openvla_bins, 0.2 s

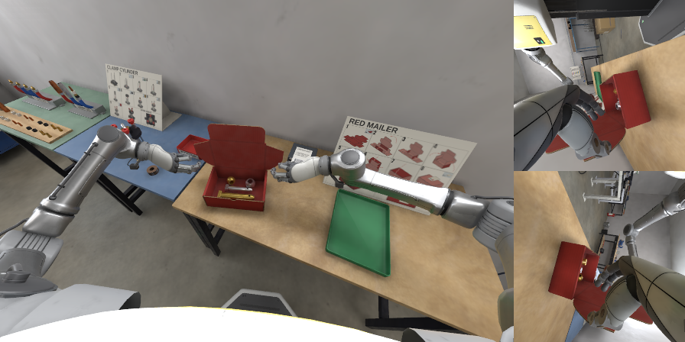R 97 -10 679, -47 -23 85, -84 42 -35, 49, tips 13 18 134, 26 84 136, 7 83 135, -11 44 71. L -253 -39 704, 62 -14 77, -70 -55 47, 50, tips 13 -18 134, 26 -84 136, 7 -84 135, -11 -43 71. Base. Head 6 50. Camera 671, 0 -64 -77

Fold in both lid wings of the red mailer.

129 112 142 128 128 128 121 128 128 128 128 128 128 128 128 128 128 128 128 131 113 141 130 127 126 122 128 128 128 128 128 128 128 128 128 128 128 128 128 128 128 128 128
